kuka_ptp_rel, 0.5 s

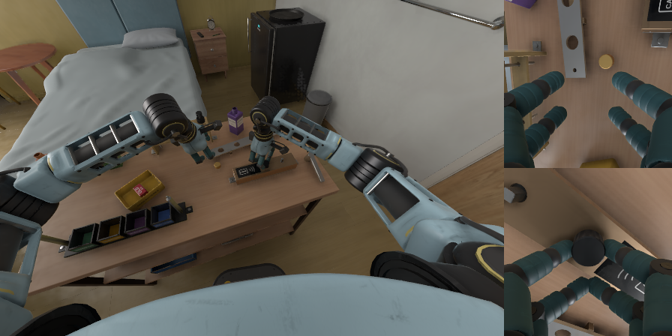R joints 57 23 -62 85 -121 100 93, 508 -101 55, 0 0 -100, -75 66 0, 21, tips 19 -18 130, 19 19 131, -19 6 126, -19 -5 126. L joints 69 40 -70 112 -123 85 -102, 517 93 150, 42 -13 -90, -90 -21 -38, 41, tips 19 28 131, 19 -28 131, -19 -28 131, -19 28 131. Torso joints 680. Base. Camera 126 -10 569, 57 -8 -82, -14 -99 0

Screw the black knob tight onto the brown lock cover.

R: PTP_REL {A1 -4.61, A2 -0.75, A3 7.29, A4 0.32, A5 -5.24, A6 3.64, A7 48.01}
R: GRIP(6.3)
L: GRIP(41.2)
